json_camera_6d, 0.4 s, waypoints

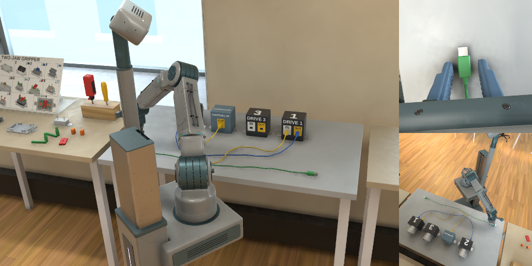R -317 71 2182, -27 80 53, 33 -45 83, 33. Base. Camera 1917, -5 -89 -46
{"arm": {"position": [-0.317, 0.071, 2.182], "rotation": [-0.907, -0.397, 0.142, 0.326, -0.445, 0.834], "gripper": 0.033}, "base": [0.000, 0.000, 0.000]}

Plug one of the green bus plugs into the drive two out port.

{"arm": {"position": [-0.317, 0.070, 2.182], "rotation": [-0.907, -0.397, 0.142, 0.326, -0.446, 0.834], "gripper": 0.000}, "base": [0.000, 0.000, 0.000]}
